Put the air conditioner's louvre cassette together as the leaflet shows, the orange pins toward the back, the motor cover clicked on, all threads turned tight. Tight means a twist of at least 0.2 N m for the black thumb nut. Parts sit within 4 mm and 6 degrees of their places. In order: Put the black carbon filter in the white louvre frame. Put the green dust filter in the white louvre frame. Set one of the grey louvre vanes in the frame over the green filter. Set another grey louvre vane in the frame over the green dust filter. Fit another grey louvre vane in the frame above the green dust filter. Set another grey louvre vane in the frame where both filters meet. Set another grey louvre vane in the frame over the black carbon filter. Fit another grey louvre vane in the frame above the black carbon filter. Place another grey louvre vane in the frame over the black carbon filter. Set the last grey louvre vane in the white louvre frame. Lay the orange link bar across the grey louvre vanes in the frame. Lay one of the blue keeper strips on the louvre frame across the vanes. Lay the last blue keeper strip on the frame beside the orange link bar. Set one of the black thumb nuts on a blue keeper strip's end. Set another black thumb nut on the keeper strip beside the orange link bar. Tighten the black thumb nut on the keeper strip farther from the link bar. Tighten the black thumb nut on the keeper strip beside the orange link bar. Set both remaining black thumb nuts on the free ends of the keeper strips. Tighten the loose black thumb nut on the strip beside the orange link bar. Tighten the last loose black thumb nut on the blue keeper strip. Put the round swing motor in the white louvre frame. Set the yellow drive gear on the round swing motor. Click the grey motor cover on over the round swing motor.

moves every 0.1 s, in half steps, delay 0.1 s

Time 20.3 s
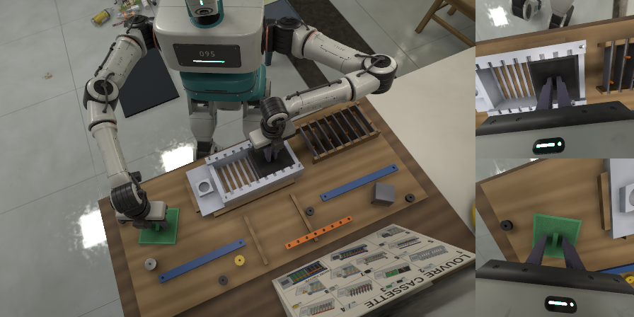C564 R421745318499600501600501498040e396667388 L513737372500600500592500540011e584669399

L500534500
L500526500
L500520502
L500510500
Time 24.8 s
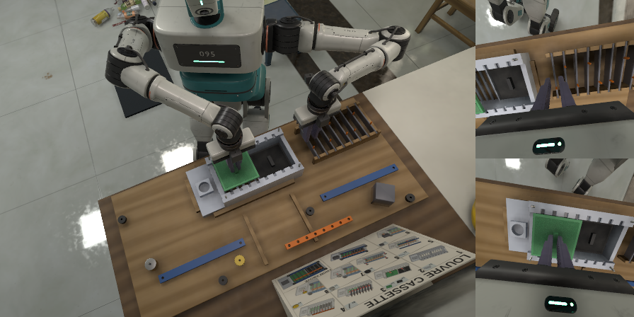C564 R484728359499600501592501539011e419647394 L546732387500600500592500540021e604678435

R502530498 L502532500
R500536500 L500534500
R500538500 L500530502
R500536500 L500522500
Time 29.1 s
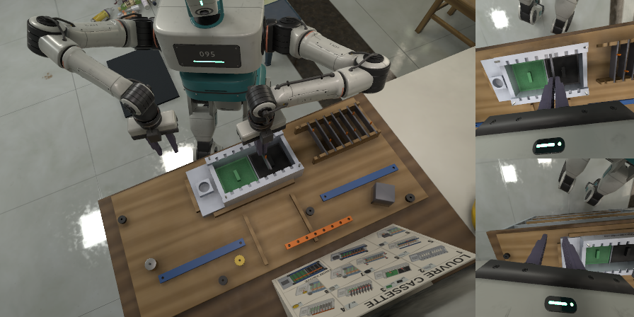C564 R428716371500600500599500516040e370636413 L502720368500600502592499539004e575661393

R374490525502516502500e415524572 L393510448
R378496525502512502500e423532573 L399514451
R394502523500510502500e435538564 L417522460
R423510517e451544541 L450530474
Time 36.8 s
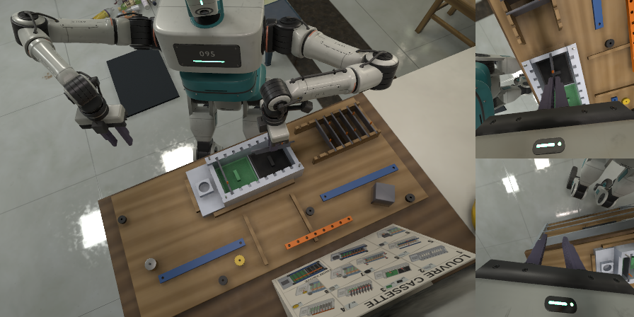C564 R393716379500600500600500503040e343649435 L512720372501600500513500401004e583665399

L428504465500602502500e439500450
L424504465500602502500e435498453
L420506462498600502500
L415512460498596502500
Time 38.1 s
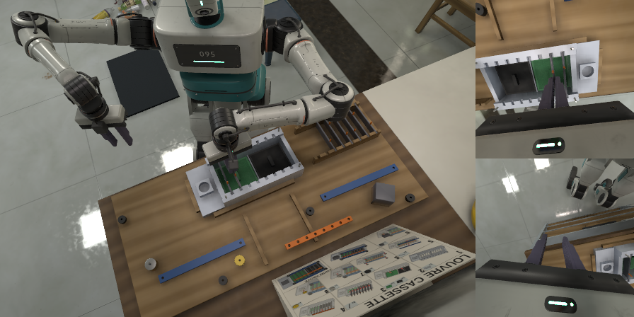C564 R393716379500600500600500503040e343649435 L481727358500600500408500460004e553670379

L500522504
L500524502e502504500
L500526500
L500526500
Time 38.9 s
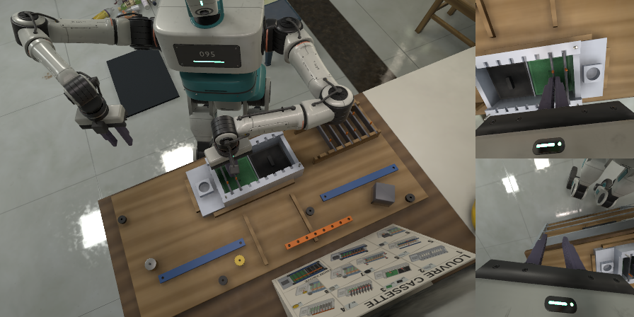C564 R393716379500600500600500503040e343649435 L481736358500600500408500460004e554674379

hold
L500502500502500500511
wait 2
R500500500
hold
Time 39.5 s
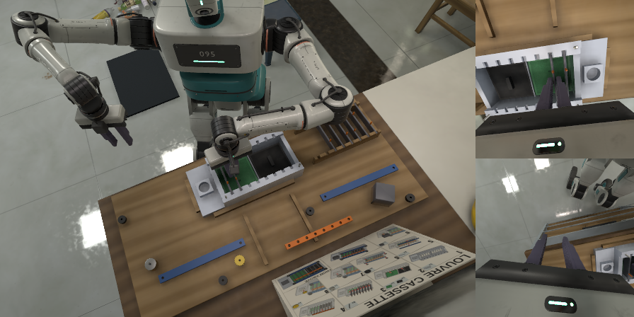C564 R393716379500600500600500503040e343649435 L481736358500600500408500460015e554674378

hold
L500486500
L502464500
L521454510
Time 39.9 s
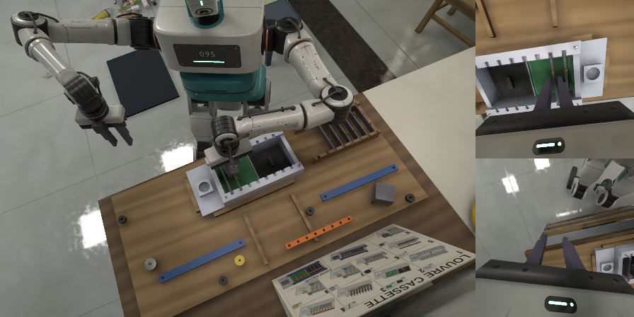C564 R393716379500600500600500503040e343649435 L481734358500600500409500460015e554673379

L556460526
L587472540500500500506
L601480547e596494555
L605488550e596496565
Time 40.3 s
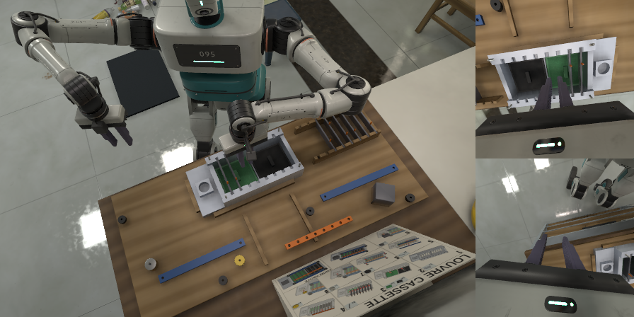C564 R393716379500600500600500503040e343649435 L495726364499600500409499460015e564671384

L607492552
L609494552
L609496552502502498500
L609500550
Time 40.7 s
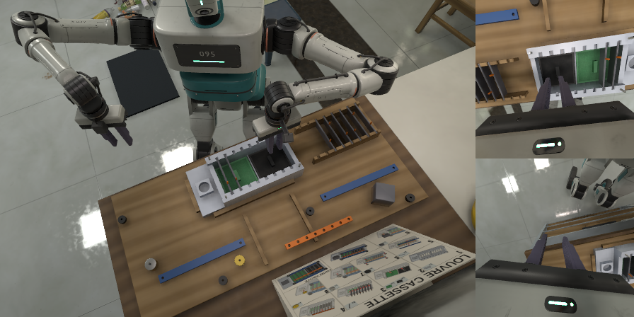C564 R393716379500600500600500503040e343649435 L519724375499600499408499460021e585672400

L607502550
L609504552
L609504550
L603510547
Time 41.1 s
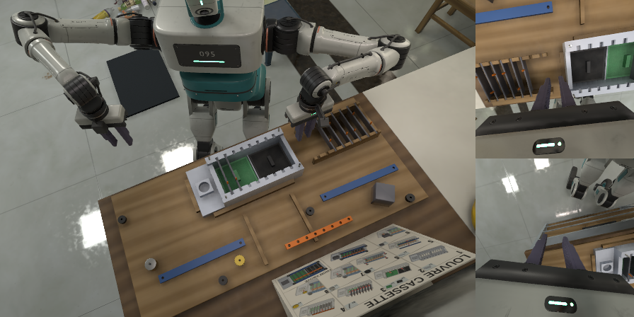C564 R393716379500600500600500503040e343649435 L542725386500600500408499460021e601677424

L595516545
L574524535
L539534519
L512532505
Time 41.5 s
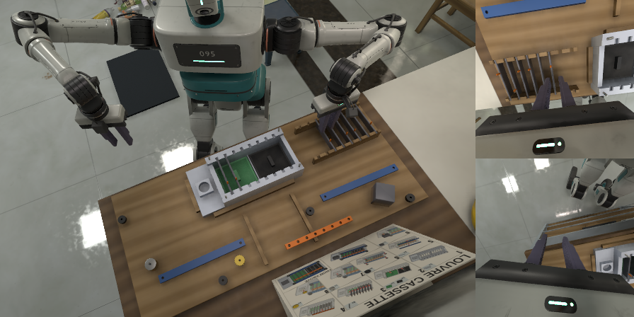C564 R393716379500600500600500503040e343649435 L561729394500600500408500460021e606681450

hold
hold
L500500500
hold
L500506498
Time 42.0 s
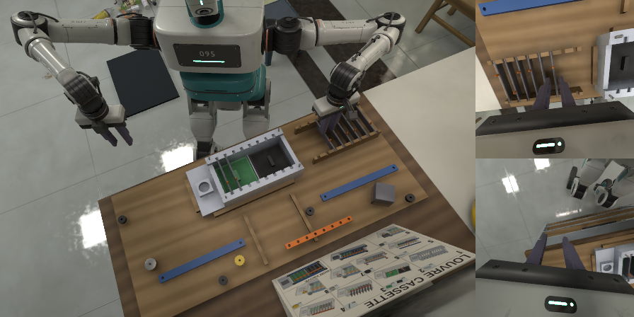C564 R393716379500600500600500503040e343649435 L561732394500600500408500460021e606681452

L502516496e500506502
Re498504500 L502528496e500508504
L500534496
L500532498
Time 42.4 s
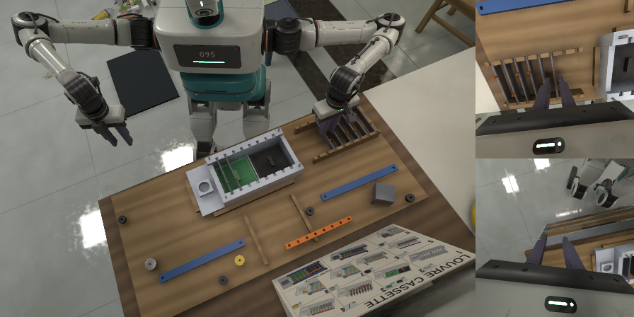C564 R393716379500600500600500503040e343649435 L561736394500600500408501460021e606682453

L500528502500500502500
L500516500500500502479
L500506500
hold
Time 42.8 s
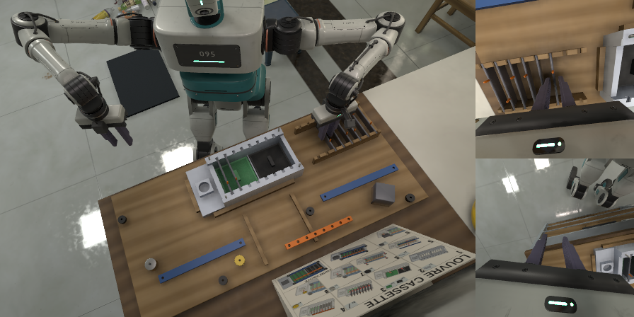C564 R393716379500600500600500503040e343649435 L561741394500600500408500460021e606682454

hold
hold
hold
L500488500
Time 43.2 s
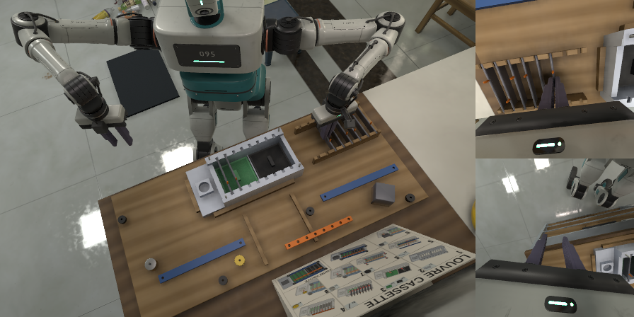C564 R393716379500600500600500503040e343649435 L561741394500600500408500460004e606682454

L500468500
L498442500
L498416498
L475416486
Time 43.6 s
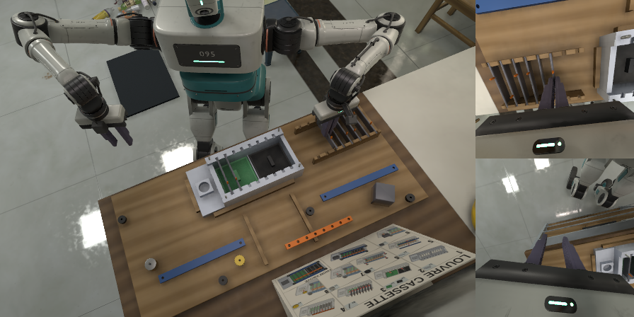C564 R393716379500600500600500503040e343649435 L561734394500600500408500460004e606682453

L432442467
L401470453
L389486450500500500500
L387492450e451466374
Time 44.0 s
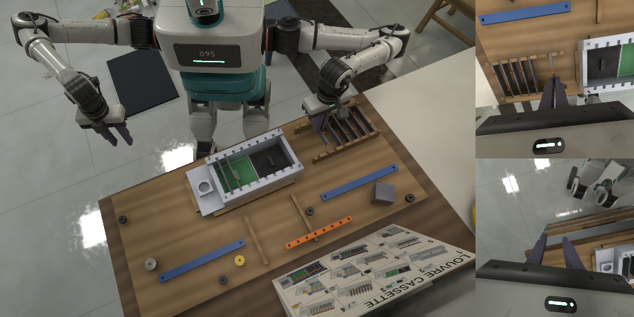C564 R393716379500600500600500503040e343649435 L549721388500600501408500460004e603678433

L389494450
L389496448
L389502448
L389504448
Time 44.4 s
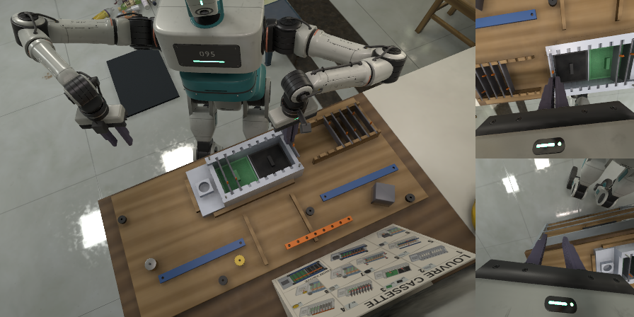C564 R393716379500600500600500503040e343649435 L524719377500600501408501460004e590671406

L389504448
L393510450e409484431
L399516453498500500500
L423522460
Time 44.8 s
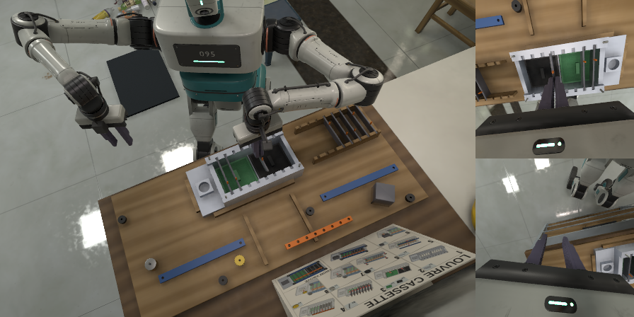C564 R393716379500600500600500503040e343649435 L500721366500600501408501460004e570668387

L456530475
L483528489
L496514496
hold
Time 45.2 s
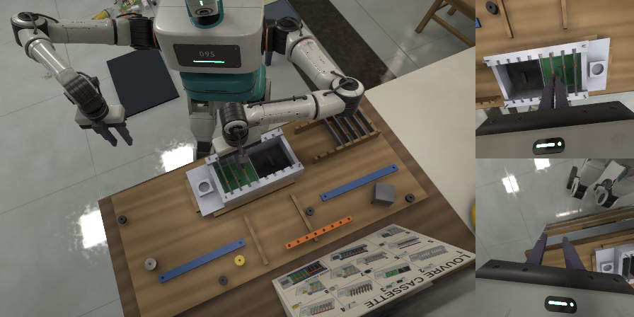C564 R393716379500600500600500503040e343649435 L488726361500600500408501460004e560670381

L500500500
L500500500
L500504500
L500512500
L502518500
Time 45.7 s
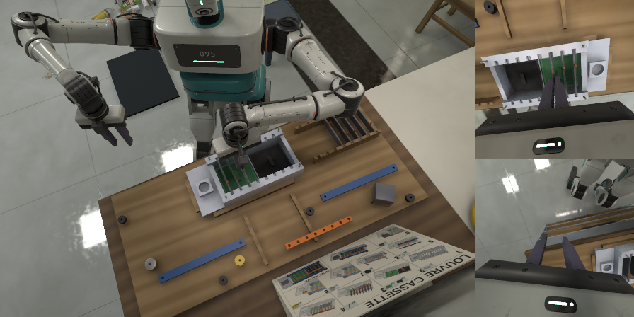C564 R393716379500600500600500503040e343649435 L488727361500600500408500460004e560670381

L502524500
L500526500
L500528500
L500524500
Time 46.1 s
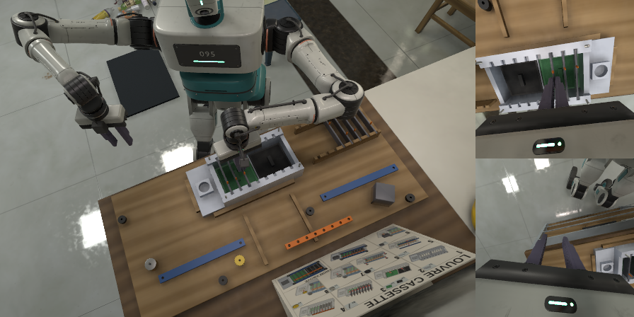C564 R393716379500600500600500503040e343649435 L488732361500600500408500460004e560673381

L500518500
L500510500
L500504500
hold
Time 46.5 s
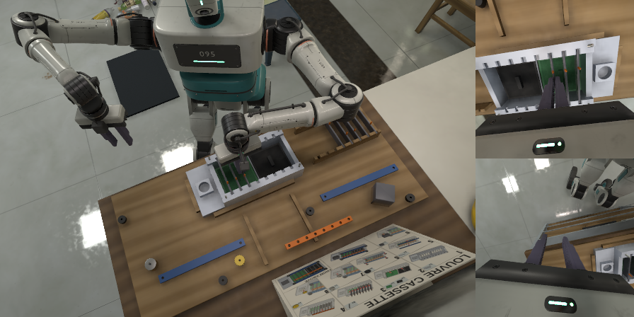C564 R393716379500600500600500503040e343649435 L488736361500600500408500460004e560675381

hold
L500502500500500500511
hold
hold
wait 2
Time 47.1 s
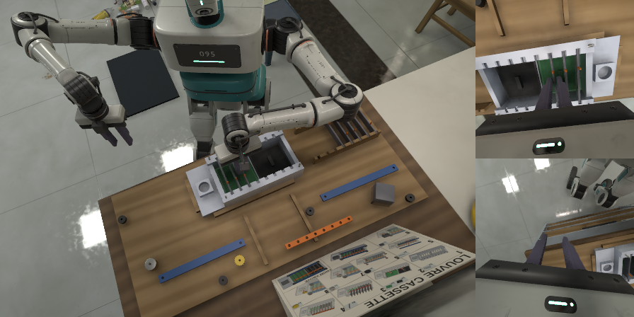C564 R393716379500600500600500503040e343649435 L488736361500600501408500460015e560675381

hold
L500484500
L502460500
L521450510
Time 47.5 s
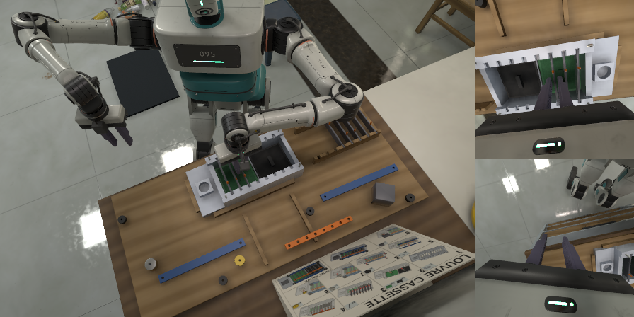C564 R393716379500600500600500503040e343649435 L488734361500600500408500460015e560674381

L558460528e556480532
L589472540500500500506e585488552
L603484547e592500565
L607490550e595508577
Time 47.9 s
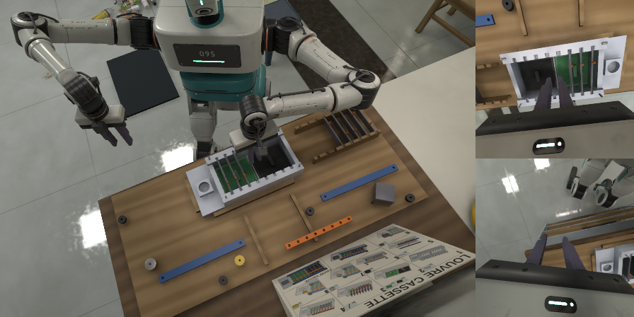C564 R393716379500600500600500503040e343649435 L502726367500600500408499460015e571670388

L607494550
L607496552
L609498552
L609500550
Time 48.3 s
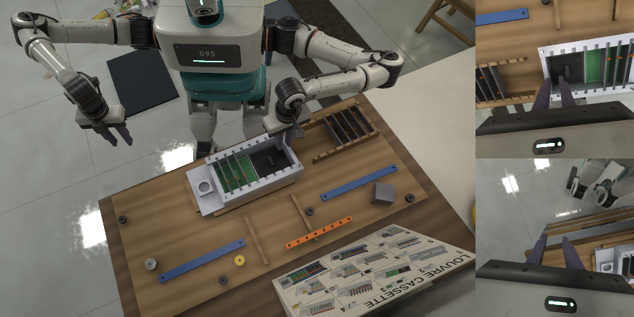C564 R393716379500600500600500503040e343649435 L526724378499600499408499460021e591673406

L609502552
L607504552
L607508550
L605512548
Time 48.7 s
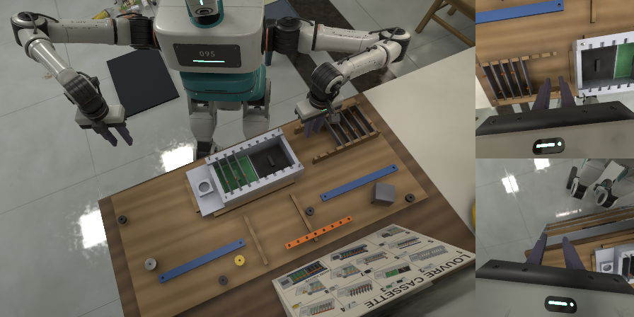C564 R393716379500600500600500503040e343649435 L549725389499600500408499460021e604678433

L597516545e504526619
L572524535500500500500e496522588
L537534517
L512532505
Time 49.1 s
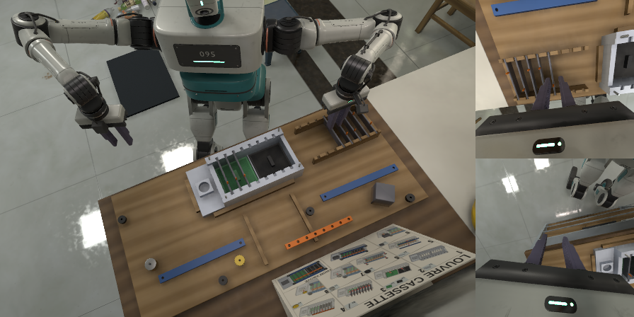C564 R393716379500600500600500503040e343650435 L568729397499600499408499460021e606683458

L502516500
hold
hold
L502510498
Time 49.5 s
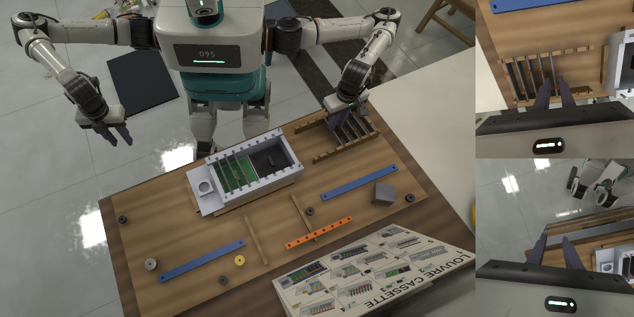C564 R393716379500600500600500503040e343649435 L568733397500600500408499460021e605683461

L502522496502500498500
L502530496
L500532498
L500528502
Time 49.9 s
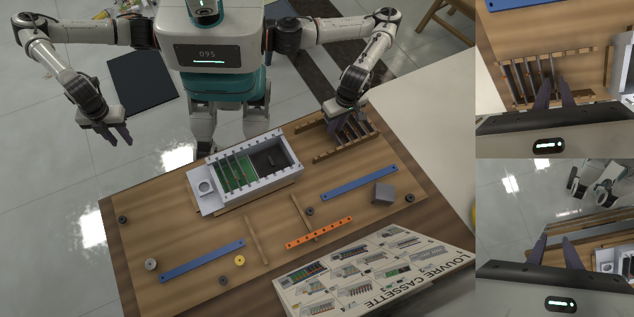C564 R393716379500600500600500503040e343649435 L569738396500600501408501460021e605683460

L500520500498500500479
L500510500
hold
hold
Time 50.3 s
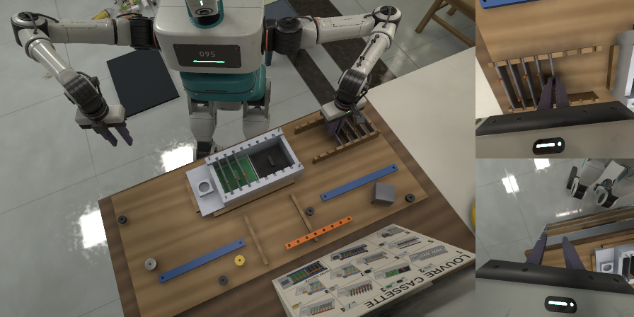C564 R393716379500600500600500503040e343649435 L569741397500600500408501460005e605683462

L500496500
L500478500
L500452500
L498422498500496500500
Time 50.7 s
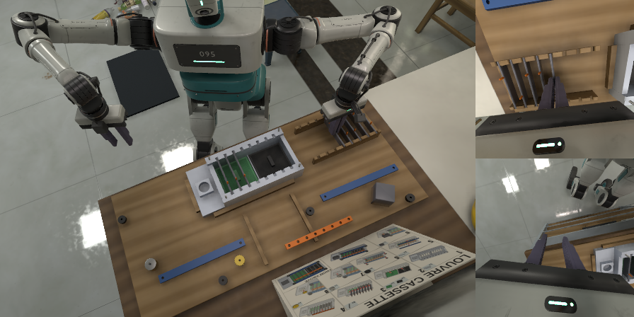C564 R393716379500600500600500503040e343649435 L569738397500600500408500460004e605683461

L488406493502486500500
L457424479502456500500
L426452467502426498500
L414472462500410498500
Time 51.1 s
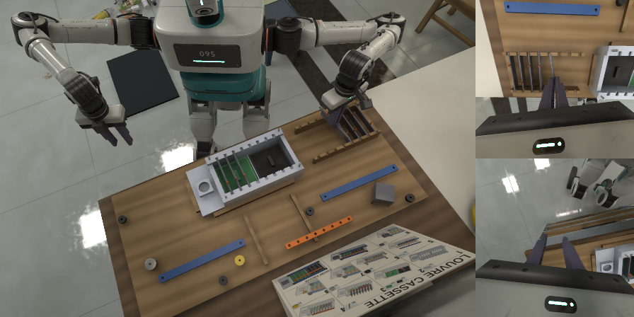C564 R393716379500600500600500503040e343649435 L563721394500600500420500440004e606681452

L416484462500404500500
L420492464500400502500
L424494465498398500500e474480416
L428496467498398500500e469478424
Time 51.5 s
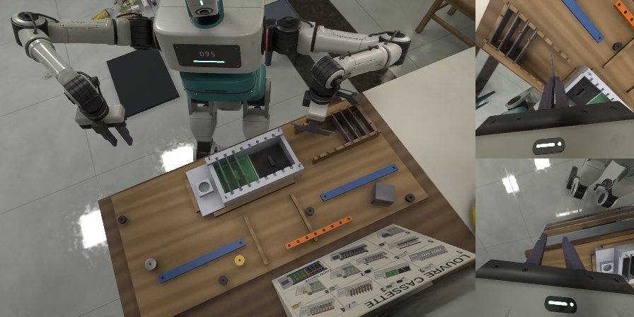C564 R393716379500600500600500503040e343649435 L544718386501600501480501402004e602677428

L428496467498398500500e465476427
L428500467500398500500
L428500467498396500500
L428502467498396500500
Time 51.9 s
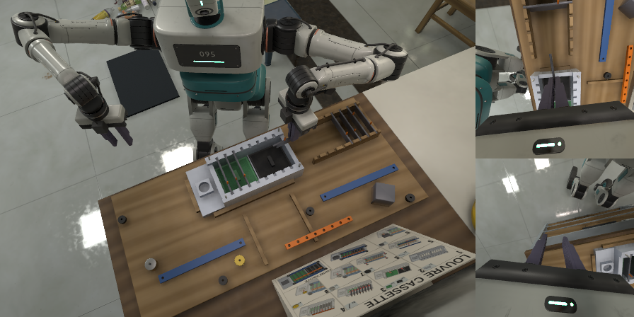C564 R393716379500600500600500503040e343649435 L528717379501600501553500416004e594672411

L428504467498398502500
L424506465498398502500e446480444
L418508462498398500500e442474446
L414516462498400500500
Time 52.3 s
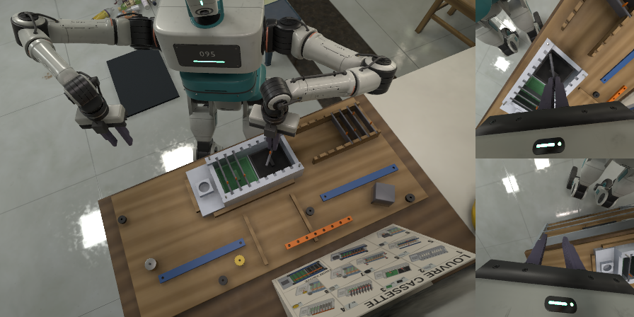C564 R393716379500600500600500503040e343649435 L512718371501600501597499477004e582668397

L413524460498406500500
L434534469498430502500
L465542483498460502500
L488530495500484502500
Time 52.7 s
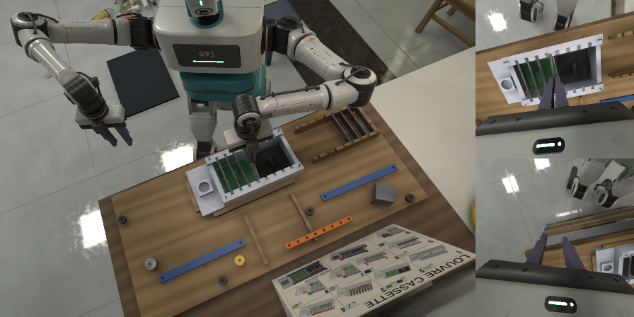C564 R393717379500600500600500503040e343649435 L496724364501600501593499536004e567665386

L498512500500496502500
hold
L500500500
hold
L500504500
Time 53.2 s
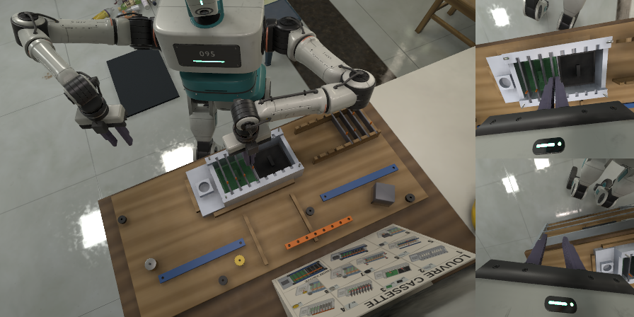C564 R393716379500600500600500503040e343649435 L495727364500600500592500539004e567667385

L500512502500498500500
L500520502
L500524502
L500526502
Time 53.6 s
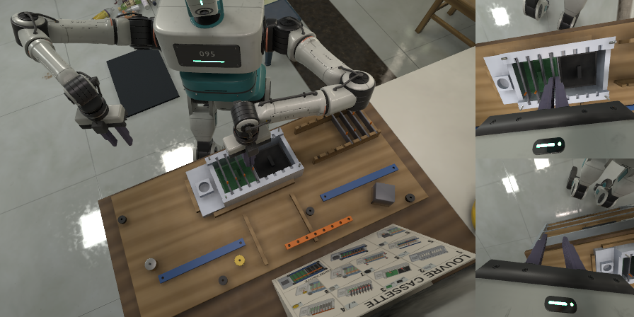C564 R393716379500600500600500503040e343649435 L495730364500600500592500540004e567668385

L500526500
L500522498
L500516500
L500508500
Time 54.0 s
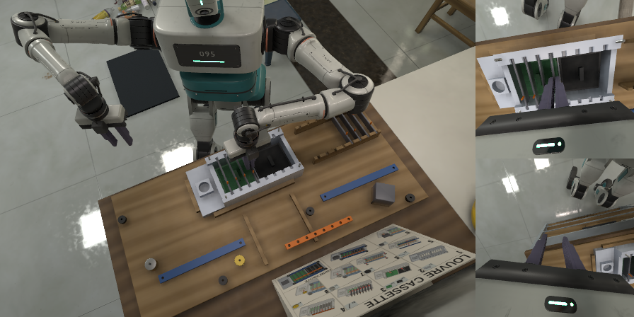C564 R393716379500600500600500503040e343649435 L495735364500600500592500540004e567671385

hold
L500502500
hold
L500502500500500500511
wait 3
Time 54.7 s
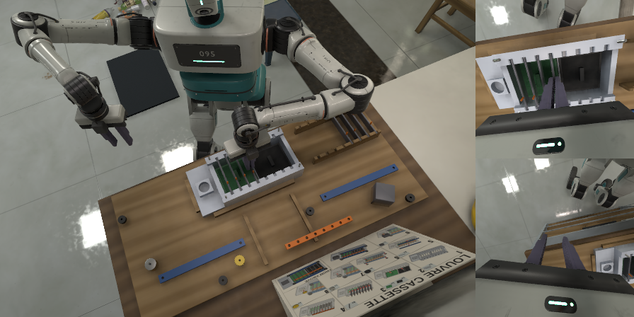C564 R393716379500600500600500503040e343649435 L495736364500600500592500540004e567671385

hold
hold
hold
L500480500e498484502
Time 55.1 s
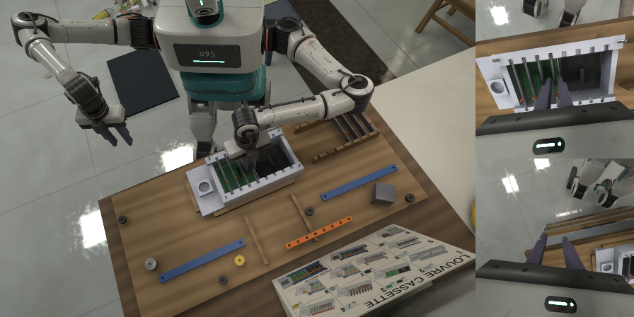C564 R393716379500600500600500503040e343649435 L495736364500600500592500540015e567672385

L502456500
L529450514
L568462531502500500506
L595476543
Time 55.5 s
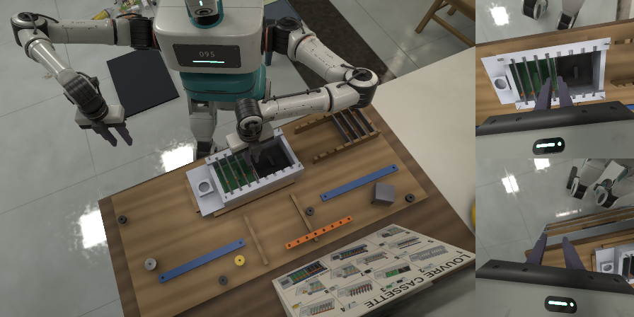C564 R393716379500600500600500503040e343649435 L499728366500600500592500540015e569668387

L603484549
L607490552
L607494552
L609496550
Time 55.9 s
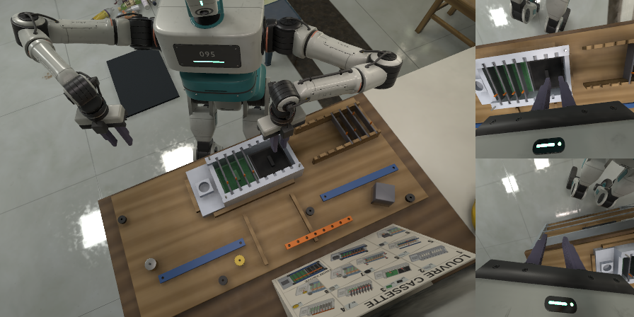C564 R393716379500600500600500503040e343649435 L522724376500600500592500540021e588670403

L609498550
L609500552
L609502552
L609504550
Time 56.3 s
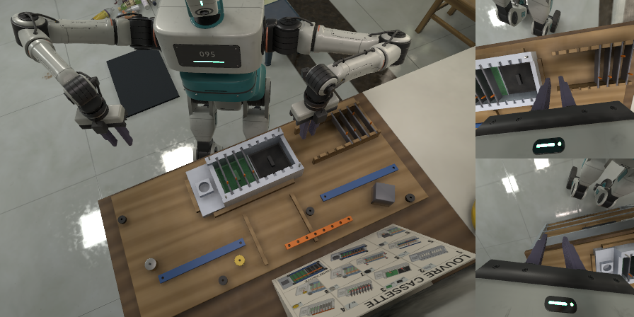C564 R393716379500600500600500503040e343649435 L546724387500600500592500540021e602676428

L609508550
L603512547500500498500e500538612
L597518545e493530604
L568528531e491510578
